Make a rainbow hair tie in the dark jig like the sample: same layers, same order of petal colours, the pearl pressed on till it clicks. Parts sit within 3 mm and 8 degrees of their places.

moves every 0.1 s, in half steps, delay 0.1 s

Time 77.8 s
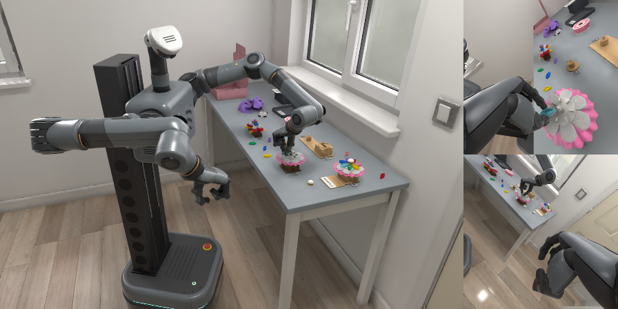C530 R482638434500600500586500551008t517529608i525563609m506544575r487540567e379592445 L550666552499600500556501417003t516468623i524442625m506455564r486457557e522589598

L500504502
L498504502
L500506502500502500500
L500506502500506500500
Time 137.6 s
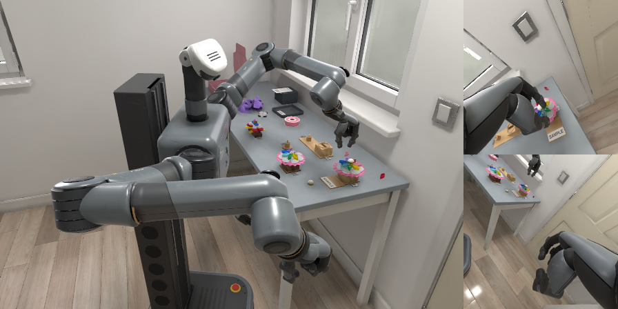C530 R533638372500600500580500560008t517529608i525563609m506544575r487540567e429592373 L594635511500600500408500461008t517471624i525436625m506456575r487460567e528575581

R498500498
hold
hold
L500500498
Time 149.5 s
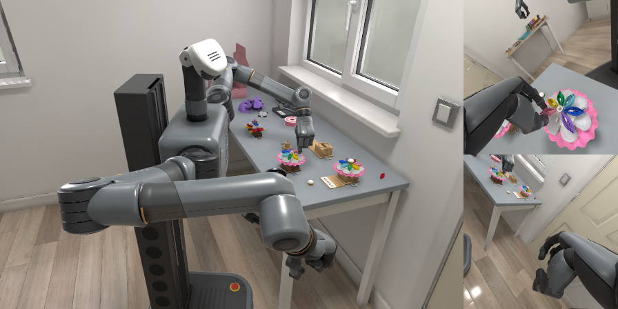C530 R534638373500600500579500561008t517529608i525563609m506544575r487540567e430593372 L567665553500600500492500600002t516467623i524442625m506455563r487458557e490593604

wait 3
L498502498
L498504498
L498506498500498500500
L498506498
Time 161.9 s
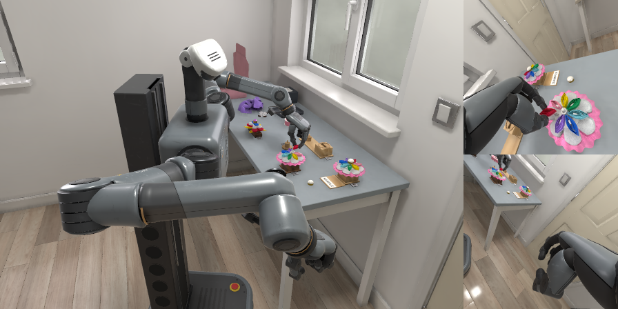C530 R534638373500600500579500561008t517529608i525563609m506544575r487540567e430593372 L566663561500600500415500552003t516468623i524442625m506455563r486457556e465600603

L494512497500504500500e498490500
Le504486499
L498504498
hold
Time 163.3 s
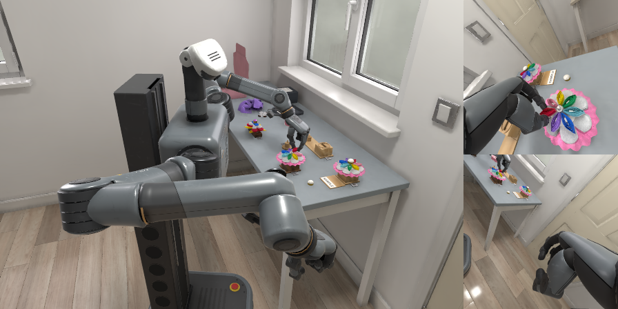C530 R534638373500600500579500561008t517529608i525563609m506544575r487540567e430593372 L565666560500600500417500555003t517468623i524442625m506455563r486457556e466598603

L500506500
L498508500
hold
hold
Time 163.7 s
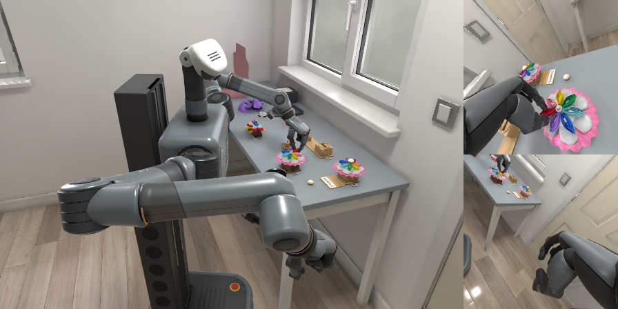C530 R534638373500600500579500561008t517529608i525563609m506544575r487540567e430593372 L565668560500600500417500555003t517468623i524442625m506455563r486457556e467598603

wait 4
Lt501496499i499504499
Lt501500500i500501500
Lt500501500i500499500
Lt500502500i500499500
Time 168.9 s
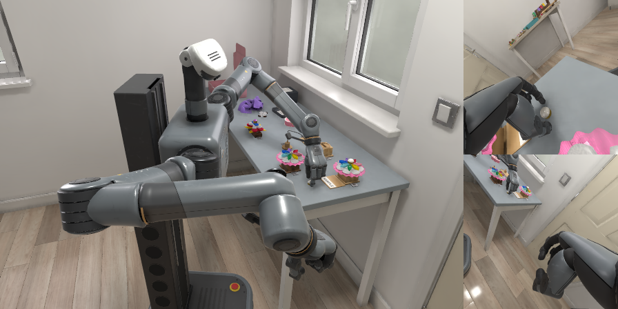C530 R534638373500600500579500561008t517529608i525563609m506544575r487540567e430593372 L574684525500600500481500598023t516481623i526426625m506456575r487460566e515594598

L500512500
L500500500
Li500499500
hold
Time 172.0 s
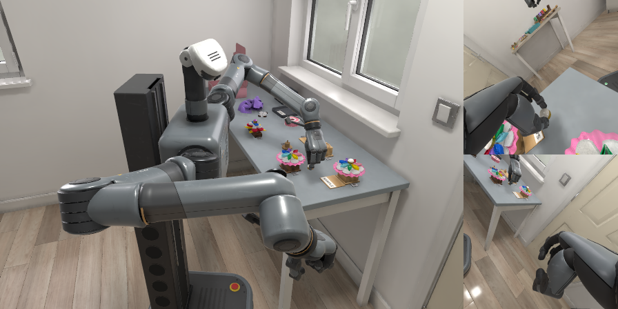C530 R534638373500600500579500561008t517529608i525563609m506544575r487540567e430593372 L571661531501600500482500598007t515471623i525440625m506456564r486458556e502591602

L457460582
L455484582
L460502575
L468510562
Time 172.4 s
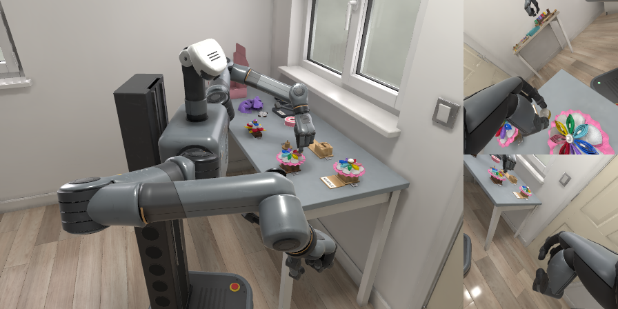C530 R534638373500600500579500561008t517529608i525563609m506544575r487540567e430593372 L563658546501600500481501598007t515471623i525440625m506455563r486457557e483594605

L474514549e462516500
L483516530
L494514515
L497510508502500502500t505485496
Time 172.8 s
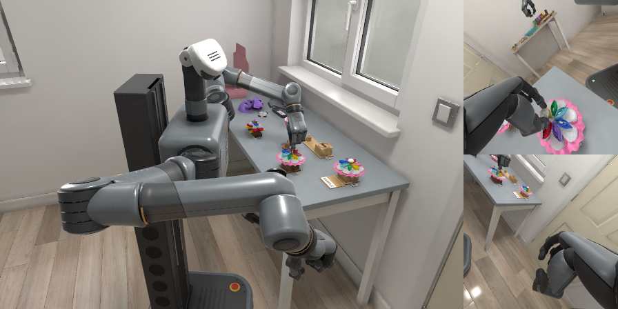C530 R534638373500600500579500561008t517529608i525563609m506544575r487540567e430593372 L559661554501600500481500598007t515471623i525440625m506455563r486457557e477596605

hold
hold
hold
hold
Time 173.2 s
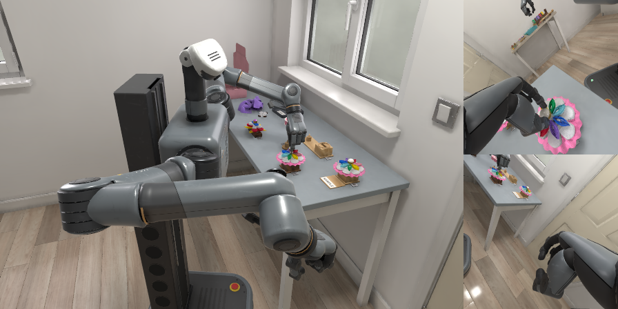C530 R534638373500600500579500561008t517529608i525563609m506544575r487540567e430593372 L559662554500600500481500598007t516472623i525440625m506455563r486457557e477596605

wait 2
L500500498
hold
L500502500
L500504500
L500506500
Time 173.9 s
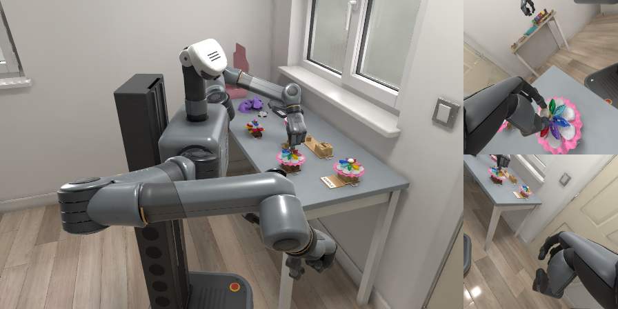C530 R534638373500600500579500561008t517529608i525563609m506544575r487540567e430593372 L559662554500600500481500598007t516472623i525440625m506455563r486457557e477596605

hold
L500504500
hold
L500504500
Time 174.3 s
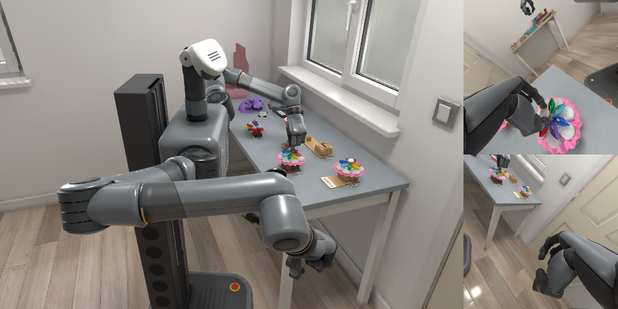C530 R534638373500600500579500561008t517529608i525563609m506544575r487540567e430593372 L559663554500600500481500598007t516472623i525440625m506455563r486457557e478596605

L500504500
L500504500
hold
L500504500
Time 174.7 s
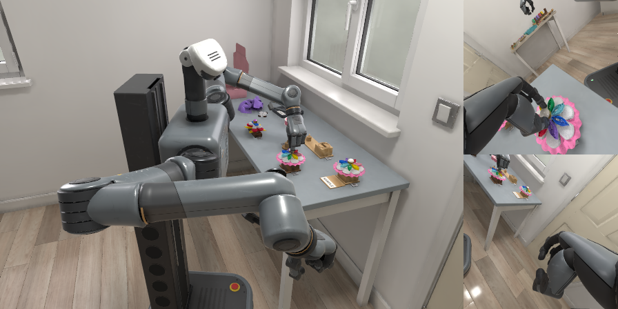C530 R534638373500600500579500561008t517529608i525563609m506544575r487540567e430593372 L559664554500600500481500598007t516472623i525440625m506455563r486457557e478596605

hold
L500504500
L500504500
hold
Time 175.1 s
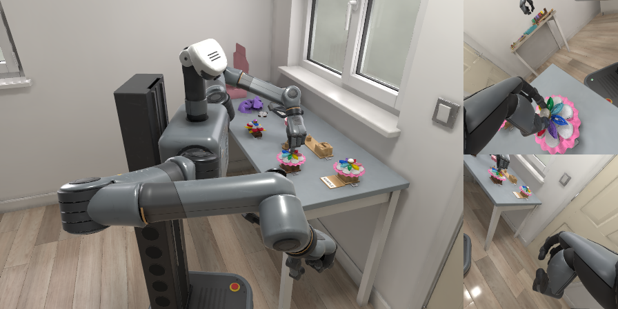C530 R534638373500600500579500561008t517529608i525563609m506544575r487540567e430593372 L559664554500600500481500598008t516472623i525440625m506455563r486457557e478596605

L500500500
hold
hold
hold
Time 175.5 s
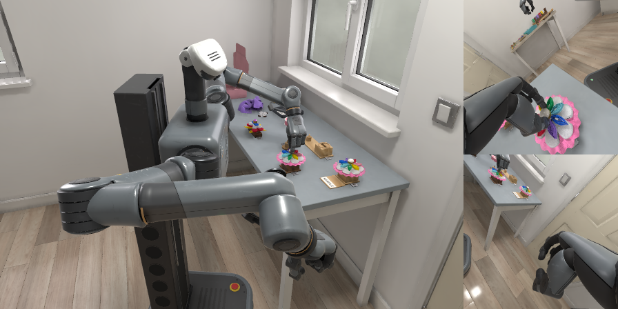C530 R534638373500600500579500561008t517529608i525563609m506544575r487540567e430593372 L559664554500600500481500598008t516472623i525440625m506455563r486457557e478596605

hold
hold
Li499514495
Lt502493498i499507498
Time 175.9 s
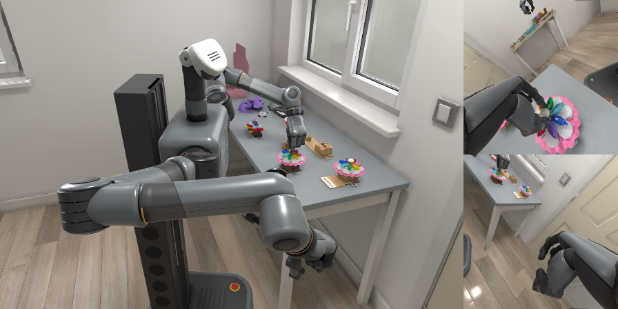C530 R534638373500600500579500561008t517529608i525563609m506544575r487540567e430593372 L559664554500600500481500598008t516472623i525440625m506455563r486457557e478596605

Lt500501500i500499500
hold
Lt500501500i500499500
Lt500502500i500498500
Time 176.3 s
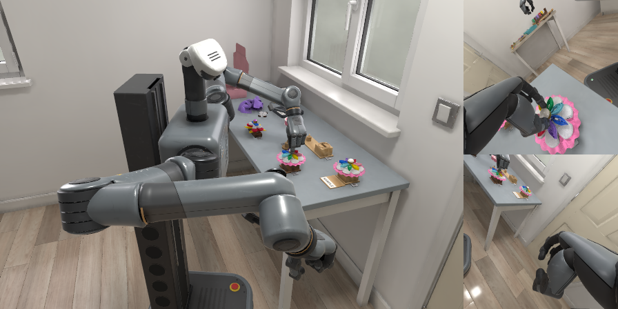C530 R534638373500600500579500561008t517529608i525563609m506544575r487540567e430593372 L559664554500600500481500598010t516474623i525438625m506455563r486457557e478596605

Lt500503500i500497500
Lt501507500i501491500m500501505r500502504
Lt501504500i501493500m500502507r500502506
Lt501501500m500501509r500502507
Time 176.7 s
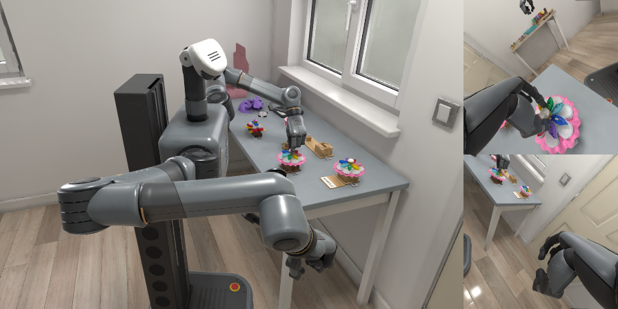C530 R534638373500600500579500561008t517529608i525563609m506544575r487540567e430593372 L559665554500600500481500598017t516478623i525432625m506456566r487458559e478596605

Lr500501505
L500494500m500499504r500501504
L500486500m500499502
L498478500
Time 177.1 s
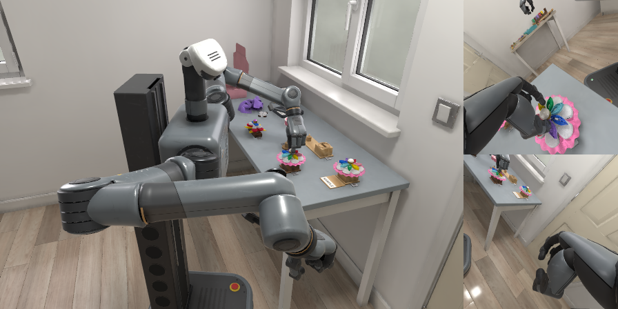C530 R534638373500600500579500561008t517529608i525563609m506544575r487540567e430593372 L559664554500600500481500598018t517478623i526430625m506456573r487460566e478596605

L498472500m500500501
L500478500
hold
hold
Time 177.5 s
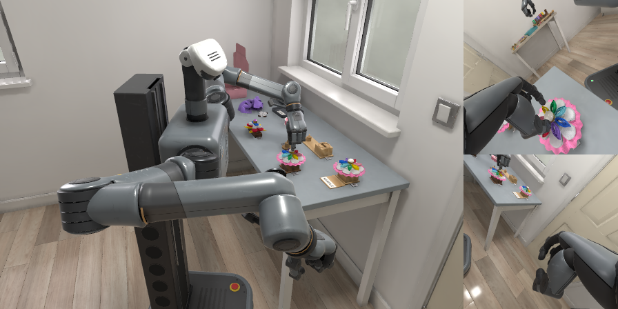C530 R534638373500600500579500561008t517529608i525563609m506544575r487540567e430593372 L559659554500600500481500598018t517478623i526430625m506456575r487460566e477596604

L500500502
L499502504t500495500i499506500
L499504504t500489500i499512500
Lt500489500i499512500
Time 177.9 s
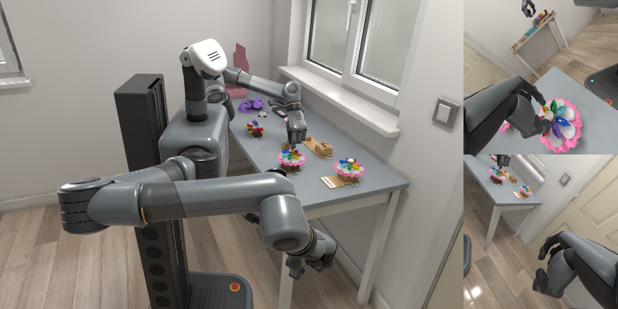C530 R534638373500600500579500561008t517529608i525563609m506544575r487540567e430593372 L559660554500600500481500598008t517471623i525437625m506456575r487460566e477596604

Lt500490500i499506500
Lt500497500i500504500
Lt500497500
Lt500499499i499505498
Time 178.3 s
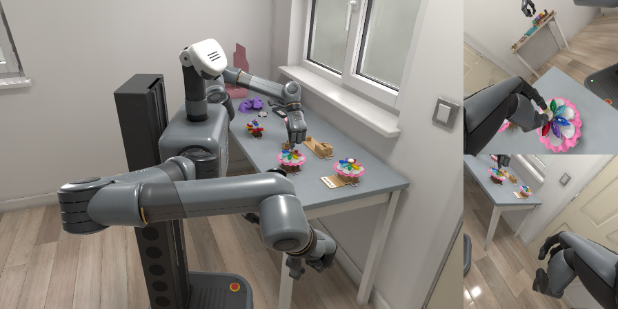C530 R534638373500600500579500561008t517529608i525563609m506544575r487540567e430593372 L559660554500600500481500598000t517465623i524442625m506456575r487460566e477596604

Lt501492497i499510496m500500498r500499498
L500502502t500499500i500502500m500500501r500500501
L500506502t501496499i500504499m500500499r500500499
L500508500t501490497i499509496m500500497r500500498
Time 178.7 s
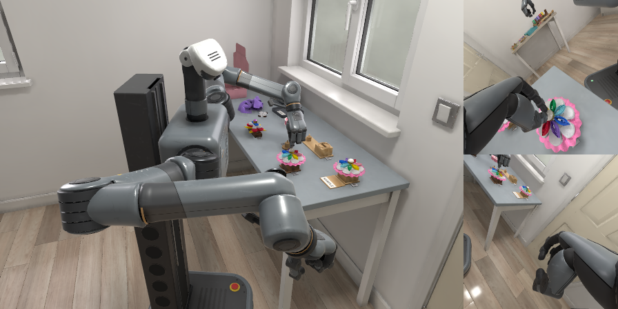C530 R534638373500600500579500561008t517529608i525563609m506544575r487540567e430593372 L559660555500600500481500598000t517461622i524448623m506456574r487460566e477596604

L500510500t500502501i501496501m500500501r500500501
L500512500m500500502
L500512500
L500514500
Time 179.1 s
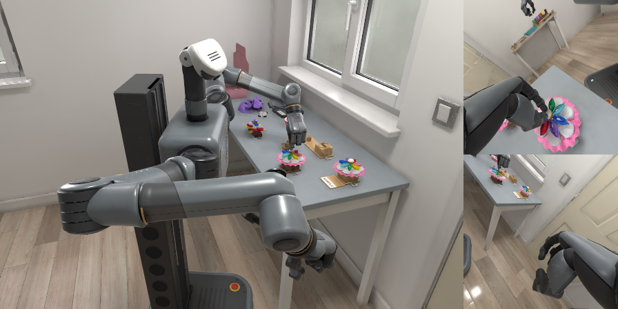C530 R534638373500600500579500561008t517529608i525563609m506544575r487540567e430593372 L559662554500600500481500598000t517463623i524445625m506456575r487460567e477596605

L500514500
L500516502i500499501
L500520502
L500522502
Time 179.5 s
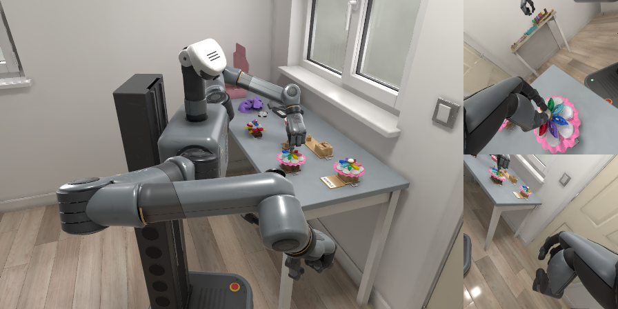C530 R533638373500600500579500561008t517529608i525563609m506544575r487540567e430593372 L559663554500600500481500598000t517463623i524444625m506456575r487460567e478596605

L500524502
L501528504i500498500
L502502502t500500501
hold
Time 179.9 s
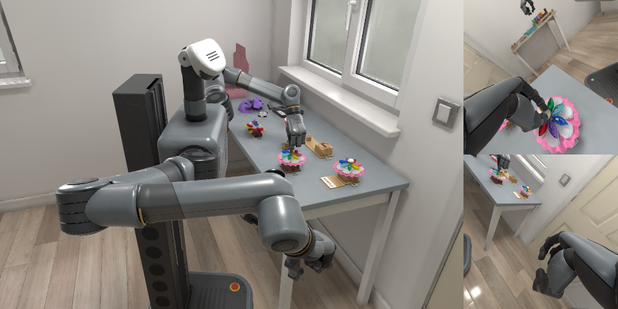C530 R533638373500600500579500561008t517529608i525563609m506544575r487540567e430593372 L559663554500600501481499598000t516464623i524443625m506456575r487460567e478595605

Lt501500501
hold
hold
Li500501500
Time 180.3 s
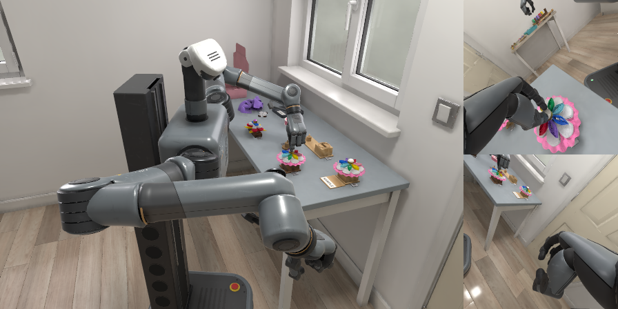C530 R534638373500600500579500561008t517529608i525563609m506544575r487540567e430593372 L559662554500600500481500598000t517463624i524442625m506456575r487460567e478595604

L500504502
L500496502
L500488500t500501500i500501500
L500482500
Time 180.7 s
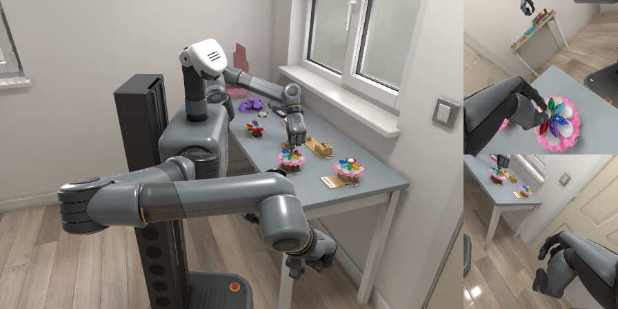C530 R534638373500600500579500561008t517529608i525563609m506544575r487540567e430593372 L559661554500600500481500598000t517464624i524443625m506456575r487460567e477596604

L500480500
L500482500
L500486500t500499500
hold
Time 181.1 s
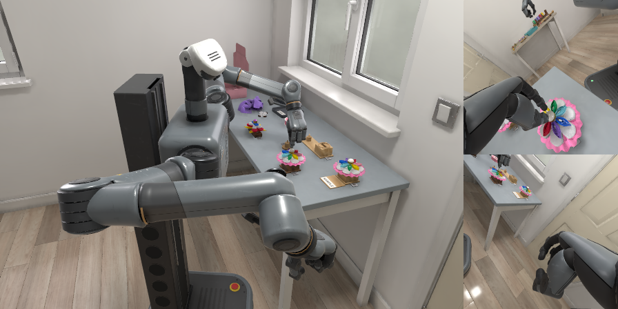C530 R534638373500600500579500561008t517529608i525563609m506544575r487540567e430593372 L559658554500600500481500598000t517464624i524443625m506456575r487460567e476595604

hold
hold
L504492515t500503500i500497500
L507486533t500509500i501492500
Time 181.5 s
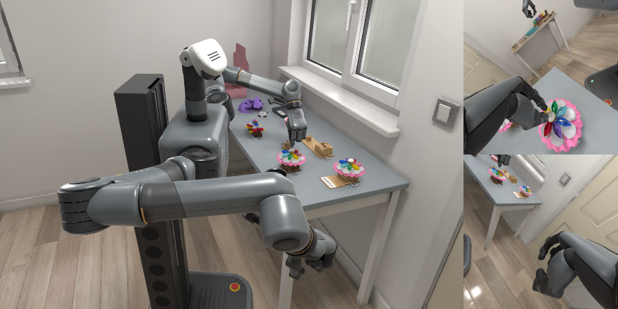C530 R534638373500600500579500561008t517529608i525563609m506544575r487540567e430593372 L559657555500600500481500598000t517464624i524443625m506456575r487460567e476595604

L513490561t500514500i501487500
L518498580t500517500i502484500
L521504588t500518500i502482500
L519506586t500517500i502483500
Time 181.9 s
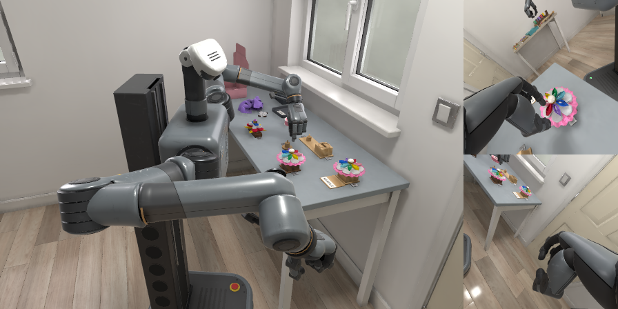C530 R534638373500600500579500561008t517529608i525563609m506544575r487540567e430593372 L563656571500600500481500598024t517481624i526426625m506456575r487460567e477595604

L515504573
L513504559e512502502
L510502540e512504502
L506502525
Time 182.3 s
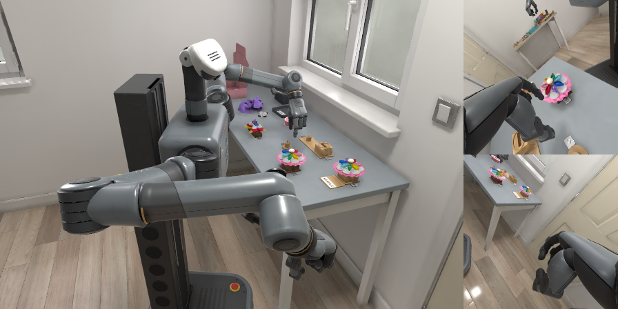C530 R534638373500600500579500561008t517529608i525563609m506544575r487540567e430593372 L566656584500600500481500598041t517493624i527414625m506456575r487460567e480595605

L502502512
hold
hold
hold
hold
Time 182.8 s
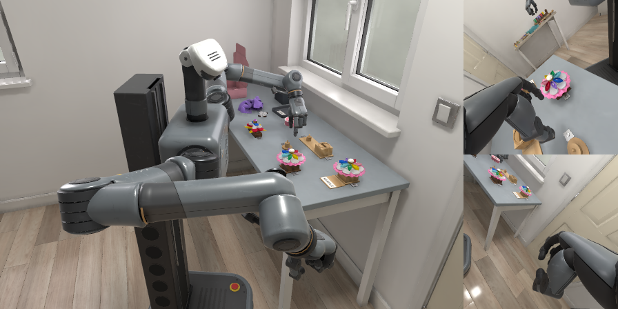C530 R534638373500600500579500561008t517529608i525563609m506544575r487540567e430593372 L566657585500600500481500598041t517493624i527414625m506456575r487460567e480595605

L504496490500510500500
L509490481500524500500
L519492469500538500500
L525496457500550500500
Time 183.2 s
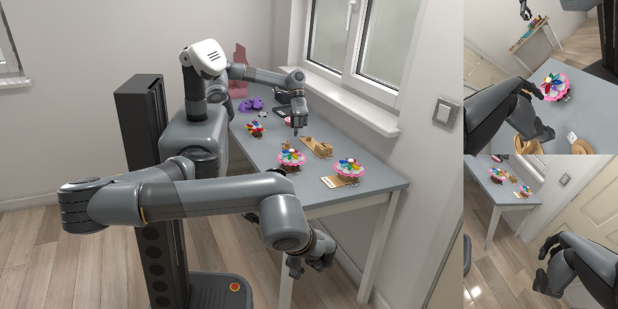C530 R534638373500600500579500561008t517529608i525563609m506544575r487540567e430593372 L568655582500600500497500600041t517493624i527414625m506456575r487460567e486594604

L528498448500558500500
L529500444500562500500
L531502442500564500500
L531504442500564500500e590486469
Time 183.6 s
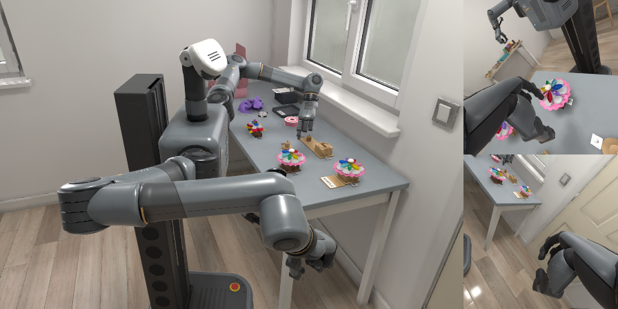C530 R534638373500600500579500561008t517529608i525563609m506544575r487540567e430593372 L574655570500600500541500591041t517493624i527414625m506456575r487460567e504591601

L531504442500566500500e587488463
L531502442500566500500e584490456
L529502442500564500500
L529500442500564498500
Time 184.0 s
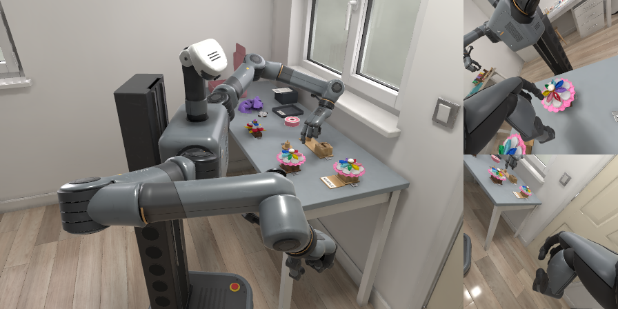C530 R534638373500600500579500561008t517529608i525563609m506544575r487540567e430593372 L581656558500600499580501561041t517493624i527414625m506456575r487460567e523589592

L528502448500560498500
L526502451500554500500
L523502459502546500500
L517502468502536500500
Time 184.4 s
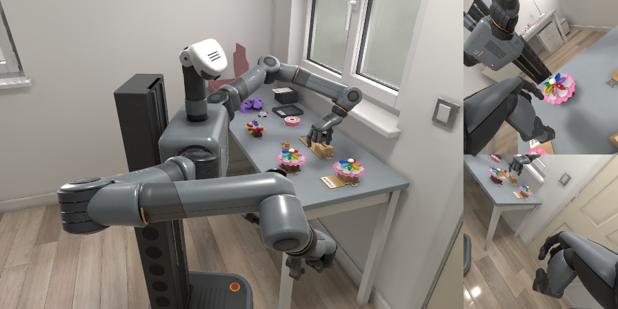C530 R534638373500600500579500561008t517529608i525563609m506544575r487540567e430593372 L587657546500600500598500520041t517493624i527414625m506456575r487460567e535589582

L512500478500524498500
L506500487500516498500
L503500494500508500500
hold
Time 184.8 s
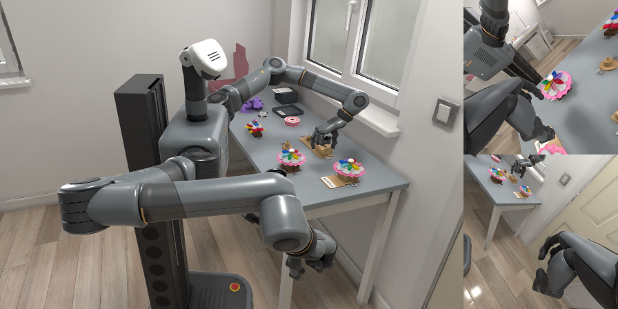C530 R534638373500600500579500561008t517529608i525563609m506544575r487540567e430593372 L588657544500600500599500510041t517493624i527414625m506456575r487460567e538590578

hold
hold
hold
L489502506500490500500
L477504515500478500500
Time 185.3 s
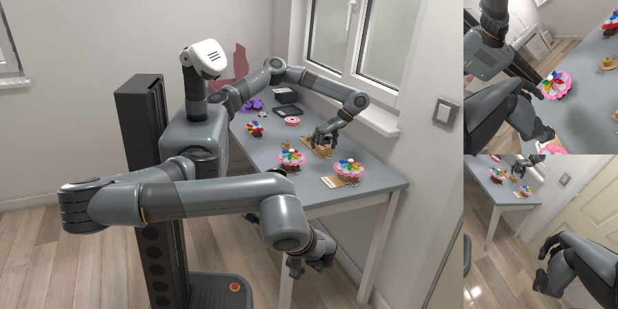C530 R534638373500600500579500561008t517529608i525563609m506544575r487540567e430593372 L587657544500600500599500513041t517493624i527414625m506456575r487460567e538590579

L466506523500464500500e460492538
L459506528500458500500
L462508524498460500500
L469510519498466500500
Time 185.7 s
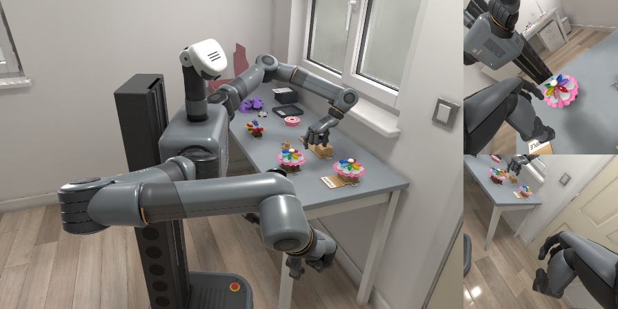C530 R534638373500600500579500561008t517529608i525563609m506544575r487540567e430593372 L580658549500600500592500540041t517493624i527414625m506456575r487460567e528589588

L480510513500476500500
L491508507500484500500
L497506504
hold
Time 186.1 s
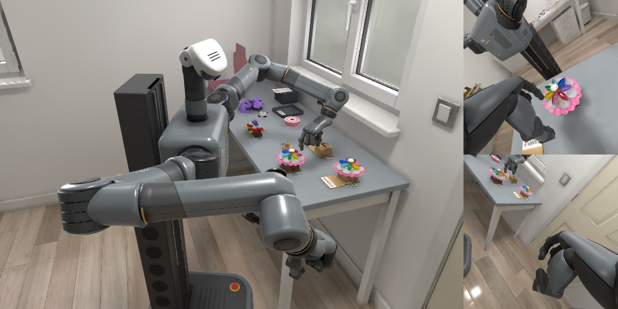C530 R534638373500600500579500561008t517529608i525563609m506544575r487540567e430593372 L577660551500600500586500552041t517493624i527414625m506456575r487460567e524589591

L500500500
hold
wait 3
L500512500
L502526500
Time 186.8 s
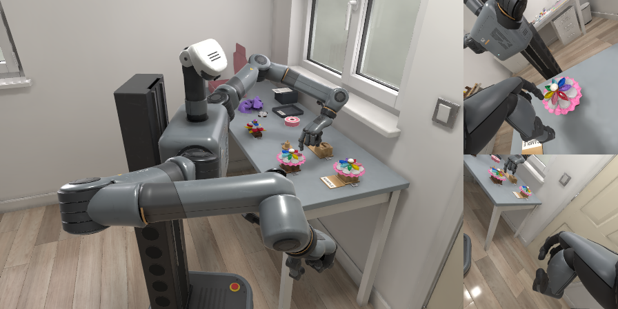C530 R534638373500600500579500561008t517529608i525563609m506544575r487540567e430593372 L577662551501600500586500551041t517493624i527414625m506456575r487460567e524590591

L502532502
L500528502
L500520502
L500512500
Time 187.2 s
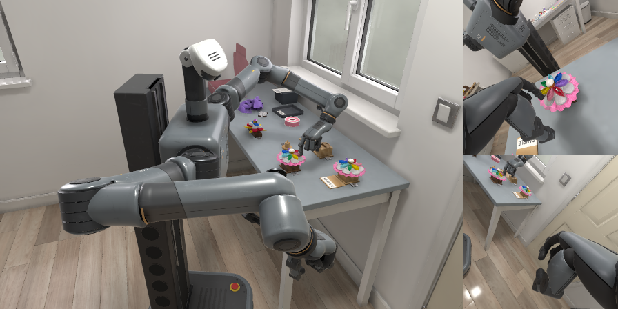C530 R534638373500600500579500561008t517529608i525563609m506544575r487540567e430593372 L577667551500600500586500551041t517493624i527414625m506456575r487460567e525591591

L500506502
hold
L502500502
hold
